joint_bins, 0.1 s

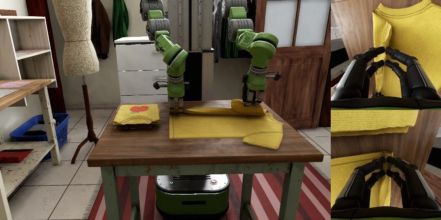R joints -14 -5 52 33 140 128 -31, 399 -93 819, -39 0 -92, -92 0 39, 0, tips 18 -7 147, 18 9 148, -18 7 148, -18 -9 147. L joints 1 10 31 48 119 148 -61, 453 206 856, -40 0 -92, 92 1 -40, 0, tips 18 6 146, 18 -9 147, -18 -9 147, -18 6 147. Torso joints 804. Base. Camera 1450 -105 1182, -94 -3 -33, -2 100 -3

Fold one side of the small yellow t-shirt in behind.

128 134 124 124 128 128 127 0 128 128 128 128 128 128 128 128 128 128 128 128 128 139 118 121 133 122 132 0 128 128 128 128 128 128 128 128 128 128 128 128 128 128 128 128
